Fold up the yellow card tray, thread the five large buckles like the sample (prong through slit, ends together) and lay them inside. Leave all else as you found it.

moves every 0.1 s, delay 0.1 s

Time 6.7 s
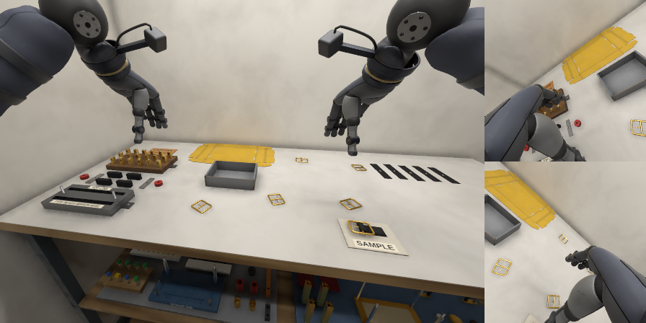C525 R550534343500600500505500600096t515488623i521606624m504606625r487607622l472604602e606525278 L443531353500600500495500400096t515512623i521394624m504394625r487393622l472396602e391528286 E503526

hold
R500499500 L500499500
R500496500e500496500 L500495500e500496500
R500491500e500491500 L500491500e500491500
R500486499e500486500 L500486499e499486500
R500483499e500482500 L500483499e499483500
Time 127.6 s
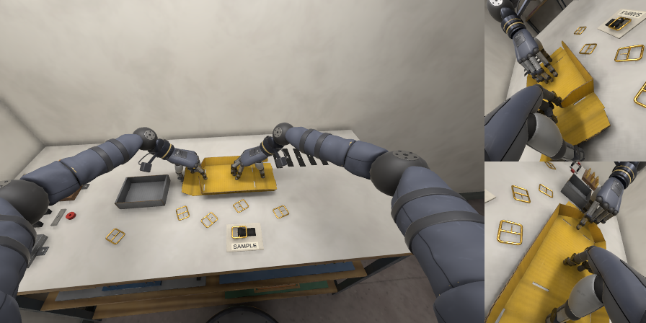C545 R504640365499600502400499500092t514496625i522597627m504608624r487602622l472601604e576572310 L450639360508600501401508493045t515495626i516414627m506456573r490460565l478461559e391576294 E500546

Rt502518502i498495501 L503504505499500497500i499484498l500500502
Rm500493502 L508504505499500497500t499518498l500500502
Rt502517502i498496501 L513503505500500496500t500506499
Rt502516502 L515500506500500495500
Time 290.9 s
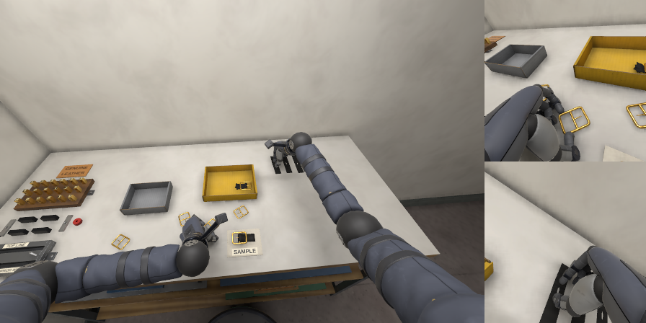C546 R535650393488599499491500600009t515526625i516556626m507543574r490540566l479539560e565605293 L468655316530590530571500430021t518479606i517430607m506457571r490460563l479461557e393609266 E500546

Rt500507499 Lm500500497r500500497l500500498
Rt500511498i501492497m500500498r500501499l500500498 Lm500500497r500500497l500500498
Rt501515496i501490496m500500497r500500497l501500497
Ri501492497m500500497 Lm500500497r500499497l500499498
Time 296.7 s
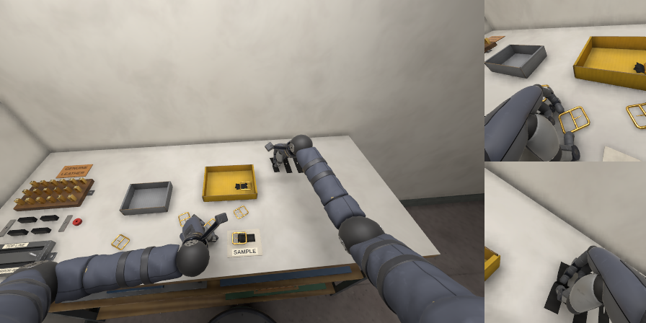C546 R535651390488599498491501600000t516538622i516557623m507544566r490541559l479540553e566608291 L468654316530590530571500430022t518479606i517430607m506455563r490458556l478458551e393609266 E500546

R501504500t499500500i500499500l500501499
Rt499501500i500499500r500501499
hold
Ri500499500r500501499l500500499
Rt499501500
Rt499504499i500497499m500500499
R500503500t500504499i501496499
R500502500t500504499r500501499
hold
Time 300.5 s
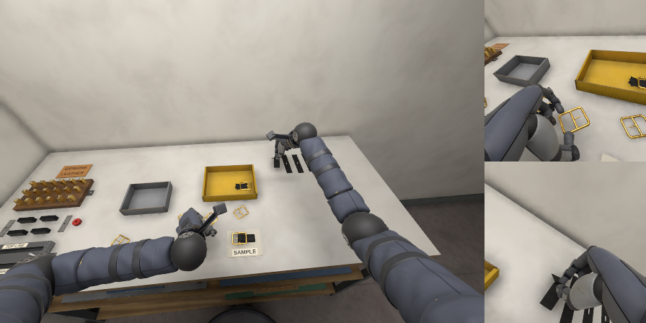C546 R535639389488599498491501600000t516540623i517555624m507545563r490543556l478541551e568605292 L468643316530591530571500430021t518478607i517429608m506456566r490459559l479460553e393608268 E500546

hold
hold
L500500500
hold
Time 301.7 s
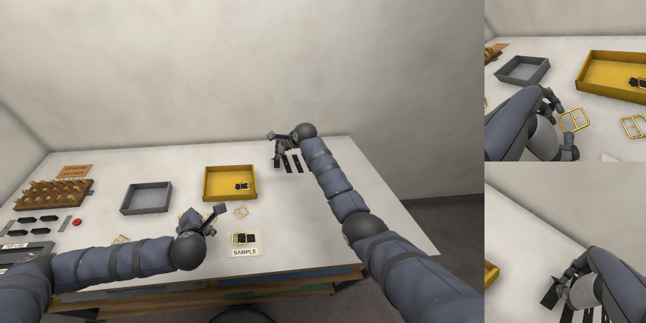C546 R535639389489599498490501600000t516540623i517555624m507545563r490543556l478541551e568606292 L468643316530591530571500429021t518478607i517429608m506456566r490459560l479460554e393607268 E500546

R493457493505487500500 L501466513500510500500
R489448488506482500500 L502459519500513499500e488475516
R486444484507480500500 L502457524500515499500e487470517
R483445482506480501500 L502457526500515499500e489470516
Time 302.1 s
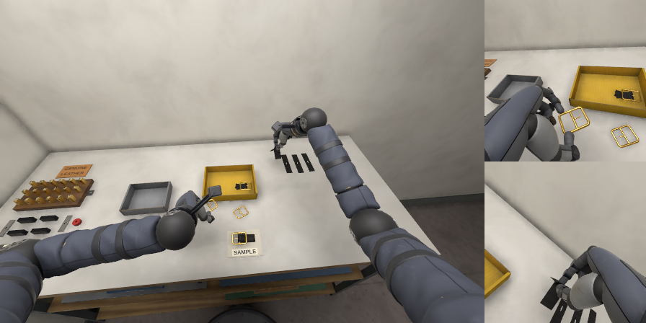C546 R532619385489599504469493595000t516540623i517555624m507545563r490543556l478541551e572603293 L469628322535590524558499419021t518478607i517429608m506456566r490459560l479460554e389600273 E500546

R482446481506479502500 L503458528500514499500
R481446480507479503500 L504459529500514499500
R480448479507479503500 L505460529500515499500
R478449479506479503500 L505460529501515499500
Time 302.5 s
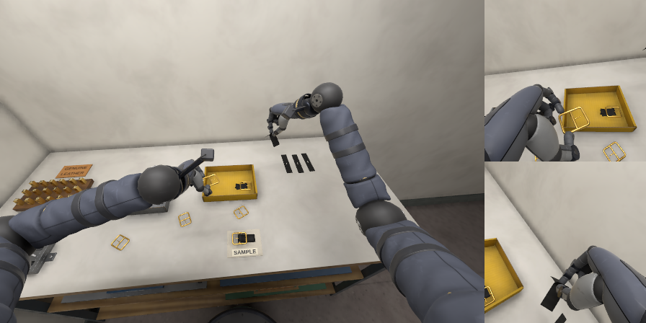C546 R523596377484598510442483580000t516540623i517555624m507545563r490543556l478541551e575598296 L470610334540590516539499408021t518478607i517429608m506456566r490459560l479460554e386588280 E500546

R476449479506478504500 L506460530501514499500
R475450479506477505500 L507460530500515500500e505475518
R474452480505477506500 L508461530500516500500
R472453480505476507500 L510462531500516499500i501505498m500500501
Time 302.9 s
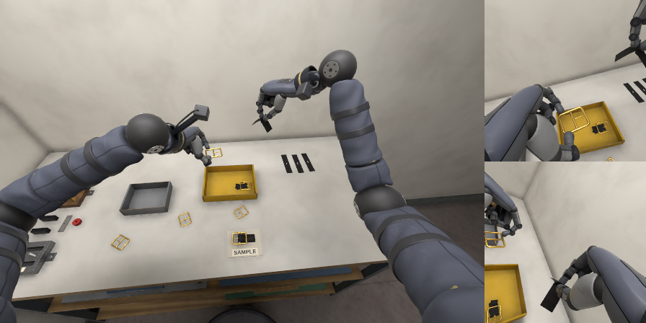C546 R513574368475596513421472554000t516540623i517555624m507545563r490543556l478541551e573591301 L473592347543590506517499401021t518478607i517429608m506456566r490459560l479460554e387578287 E500546

R467457481505475508500e490473515 L514463530500516499500
R464463483505475508500e497469513 L517465528500517499500
R469476489503479507500e497474510 L519474520500515499500t499499499
R475489495502485505500e494484506 L519484511500511499500
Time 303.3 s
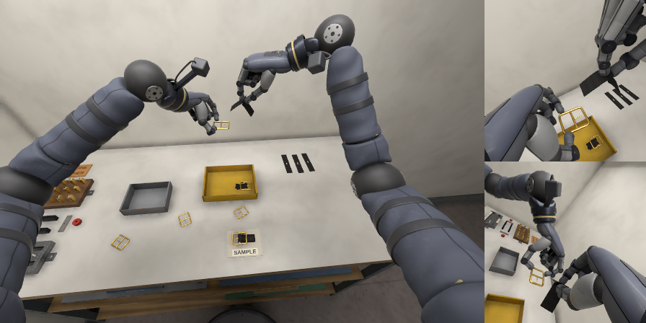C546 R498556360461592508411460520000t516540623i517555624m507545563r490543556l478541551e569579307 L480577359545589495492498400021t518478607i517429608m506456567r490459560l479460554e394570296 E500546

R485498498501492503500e495494503 L512494504500506500500
Lt500498499i500504499
hold
hold
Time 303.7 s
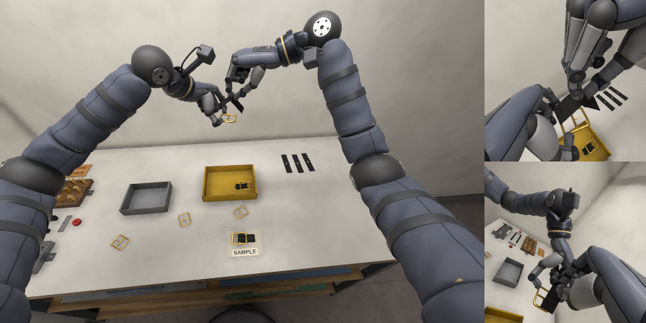C546 R492555359457590505410457510000t516540623i517555624m507545563r490543556l478541551e567574309 L484574360544589491484498401021t517479607i517430608m506456567r490459560l479460554e399568300 E500546

hold
hold
hold
hold
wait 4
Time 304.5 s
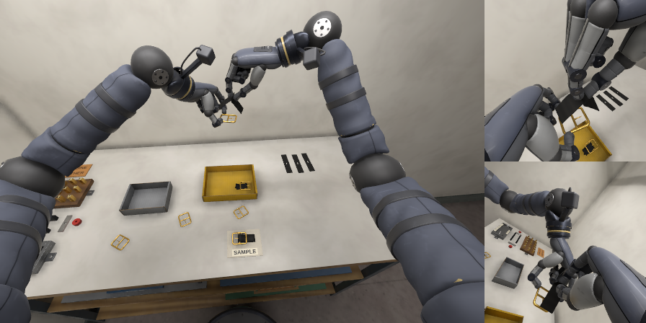C546 R492555359457590505411456511000t516540623i517555624m507545563r490543556l478541551e567575309 L484574360544589491484498401021t518479607i517430608m506456567r490459560l479460554e399568300 E500546

hold
R495503503496496501500
R490507505492492501500
R487508507490491501500
R488508506491491501500
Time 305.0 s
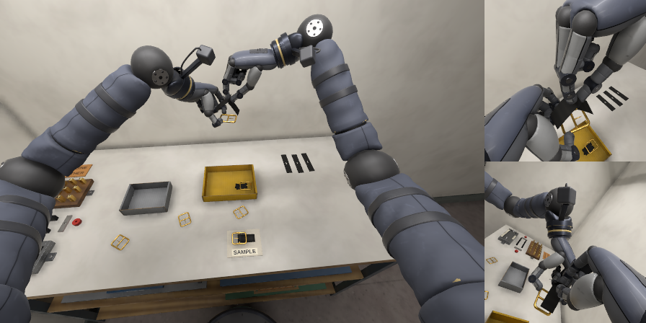C546 R489557360456590495410456507000t516540623i517555624m507545563r490543556l478541551e563573310 L484574360544589491484498401021t518479607i517430608m506456567r490459560l479460554e398568300 E500546

R492507503494494500500
R496505500498498500500
R500505499
R501507500 L501499499
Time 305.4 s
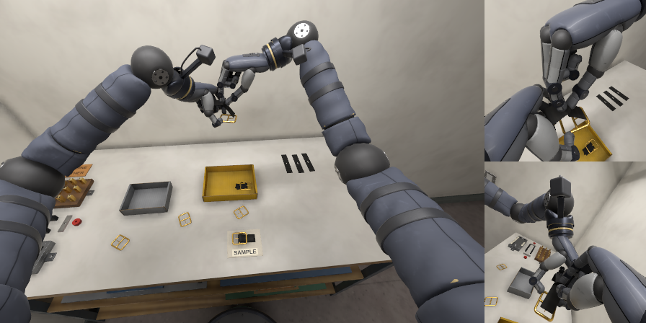C546 R486560361456588485410456504000t516540623i517555624m507545563r490543556l478541551e558570311 L484574360544589491484498401021t518479607i517430608m506456567r490459560l479460554e399568300 E500546

R502508500
R502508500
R503506499
R505504499500501500500
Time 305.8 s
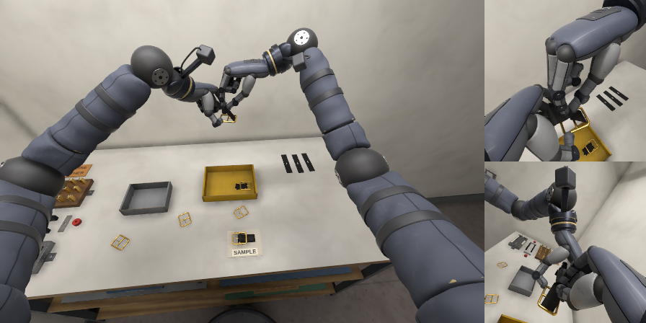C546 R487563361456589485410456504000t516540623i517555624m507545563r490543556l478541551e559572311 L484574360544589491484498401021t518479607i517430608m506456567r490459560l479460554e399568300 E500546

R510501498501504500500
R514500497503507500500
R516500496504508500500
R515500496503508500500
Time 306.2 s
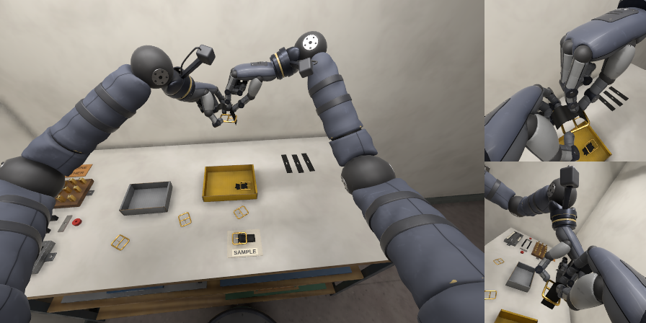C546 R492564360455589491411456509000t516540623i517555624m507545563r490543556l478541551e563576309 L484574360544589491484498401021t518479607i517430608m506456567r490459560l479460554e399568300 E500546

R510502497502506500500
R504505499
R496505500503500499500
R490504499505499499500
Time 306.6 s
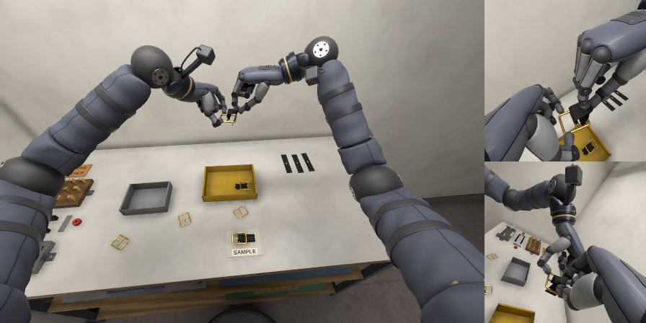C546 R495565360455589497412456514000t516540623i517555624m507545563r490543556l478541551e568581307 L484574360544589491484498401021t518479607i517430608m506456567r490459560l479460554e398568300 E500546

R490506498505500499500
R495508499
R499505499
hold
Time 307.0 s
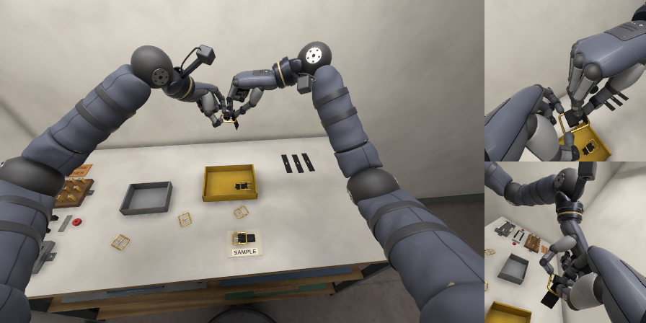C546 R492568360456590502411456512000t516540623i517555624m507545563r490543556l478541551e568583306 L484574360544589491484498401021t518479607i517430608m506456567r490459560l479460554e399568300 E500546

hold
hold
R500499500501500500500
hold
R500498500500500501500
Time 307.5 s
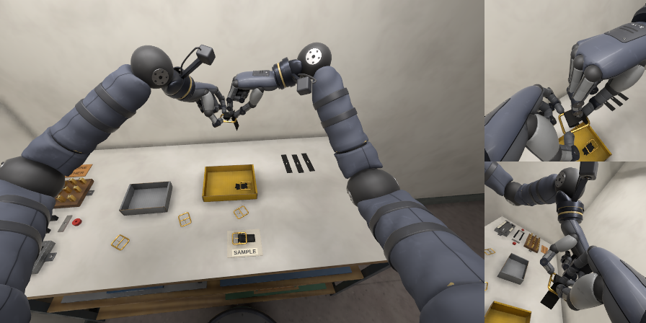C546 R492568360456590503411456511000t516540623i517555624m507545563r490543556l478541551e568583306 L484574360544589491484498401021t518479607i517430608m506456567r490459560l479460554e399568300 E500546

R500495500
R500493500499500501500
R499491500e504492502
R499492500e507490502
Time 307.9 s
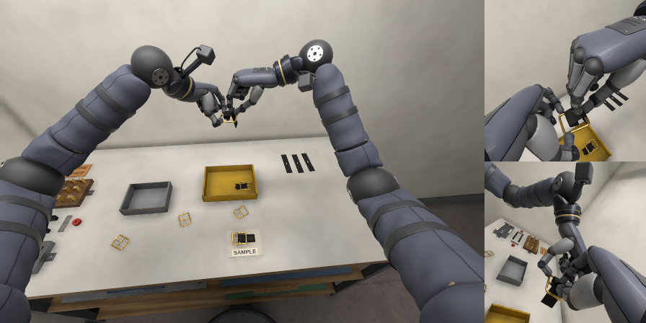C546 R492565360455589502412455512000t516540623i517555624m507545563r490543556l478541551e567582306 L484574360544589491484498401021t518479607i517430608m506456567r490459560l479460554e399568300 E500546

R500493500e506491502
R500495500e505494501
hold
hold
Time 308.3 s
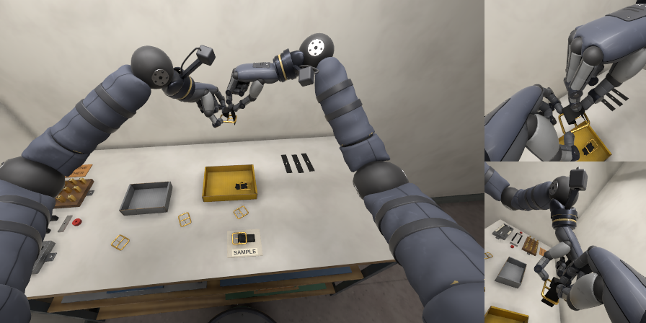C546 R492563360455589502412455512000t516540623i517555624m507545563r490543556l478541551e570578307 L484574360544589491484498401021t518479607i517430608m506456567r490459560l479460554e398568300 E500546

R498500500
R495501500
R494502500
R494503500
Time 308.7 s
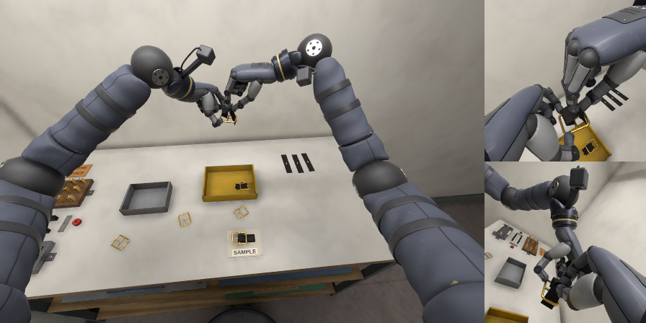C546 R490563360455589502412455512000t516540623i517555624m507545563r490543556l478541551e569578307 L484574360544589491484498401021t518479607i517430608m506456567r490459560l479460554e398568300 E500546

R497505500
R499507500
R502507500
R503506499
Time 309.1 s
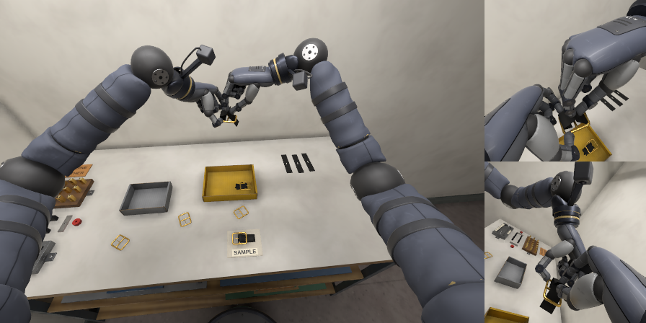C546 R489566360455589502412455512000t516540623i517555624m507545563r490543556l478541551e569579307 L484574360544589491484498401021t518479607i517430608m506456567r490459560l479460554e399568300 E500546

R502503499
hold
R500500500
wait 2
R503501500
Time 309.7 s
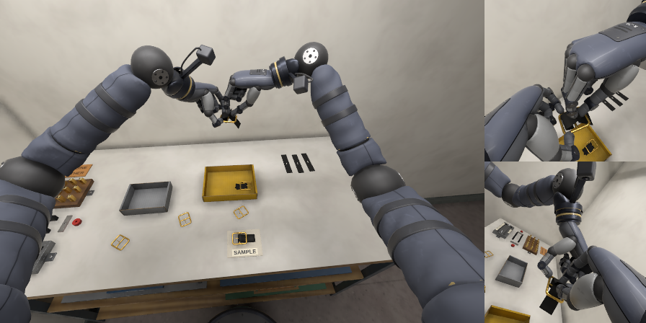C546 R490567360455589502412455512000t516540623i517555624m507545563r490543556l478541551e569581307 L484574360544589491484498401021t518479607i517430608m506456567r490459560l479460554e399568300 E500546

R505502499
R506502499
R505501499
hold
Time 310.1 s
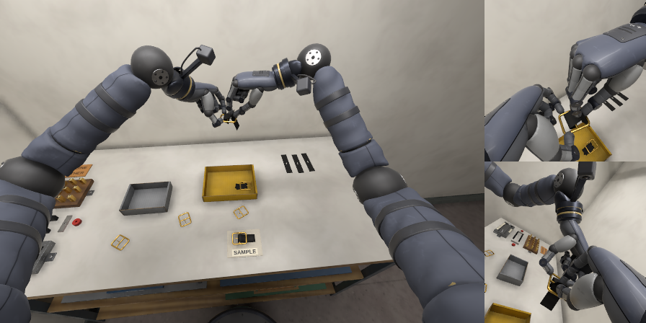C546 R492568360455589502412455512000t516540623i517555624m507545563r490543556l478541551e570581306 L484574360544589491484498401021t518479607i517430608m506456567r490459560l479460554e399568300 E500546

hold
hold
R500500500
R500500500501500500500t500505498i500495498
R500500499502500500500t499499500i499500500m500499503r500499502l501499502
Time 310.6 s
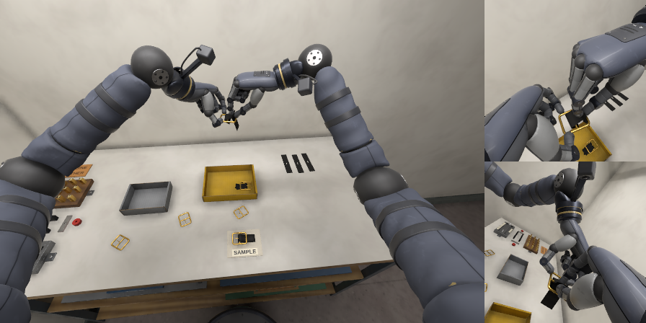C546 R492568360455589502412455512000t516540623i517555624m507545563r490543556l478541551e571581306 L484574360544589491484498401021t518479607i517430608m506456567r490459560l479460554e399568300 E500546

R500499499502500500500t499492501i499507501m500499507r500498507l501499503
Rt499489502i498510502r500498506l501498507
R500498500t500490501i499509501m500500504l500499504
R501497500m500500502r500500502
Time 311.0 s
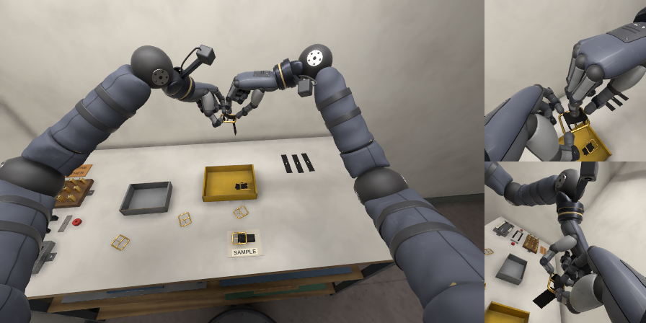C546 R492568360455589504412454511006t515532624i515562625m507544569r490541562l479539556e571582306 L484574360544589491484498401021t518479607i517430608m506456567r490459560l479460554e399568300 E500546

R502495499t500498500m500500502r500500502l500500502
R504492499m500500502r500500502
R508491497505502498500m499500502r500500502
R515493493516504496500m499500502l501500501
